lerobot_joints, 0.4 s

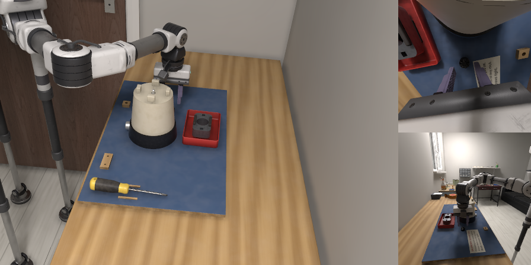R joints 37 97 -94 117 -86 84 -30, 648 152 61, 0 -1 -100, -94 -33 1, 44. Torso joints 601. Base. Camera 1122 -900 827, -26 75 -61, 92 38 8
{"j1.pos": 37.5, "j2.pos": 96.7, "j3.pos": -93.6, "j4.pos": 116.9, "j5.pos": -85.6, "j6.pos": 84.4, "j7.pos": -30.2, "grip.pos": 40, "t1.pos": 600.7, "forward.pos": 0.0, "left.pos": 0.0, "turn_left.pos": 0.0}

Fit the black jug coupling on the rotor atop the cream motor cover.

{"j1.pos": 37.5, "j2.pos": 96.5, "j3.pos": -93.9, "j4.pos": 116.9, "j5.pos": -86.1, "j6.pos": 84.1, "j7.pos": -30.2, "grip.pos": 40, "t1.pos": 600.7, "forward.pos": -0.1, "left.pos": -0.2, "turn_left.pos": 0.0}
